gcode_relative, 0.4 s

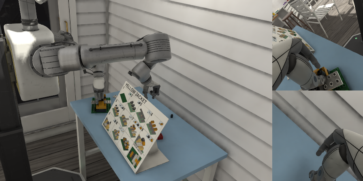R 632 -130 903, 0 0 -100, 98 18 0, 26, tips 14 21 134, 17 80 135, 7 47 80, -11 44 71. L 398 110 821, 0 -1 -100, 33 94 -1, 11, tips 15 -32 134, 16 -70 136, 7 -47 76, -11 -43 69. Base. Camera -99 -1097 1572, 49 74 -46, 85 -52 6

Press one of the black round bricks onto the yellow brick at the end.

T2 G91 G1 X-0.1 Y0.5 Z13.3 A0.0 B0.0 C0.0 S10.5
T2 M100 (middle) 0.1 0.3 2.1
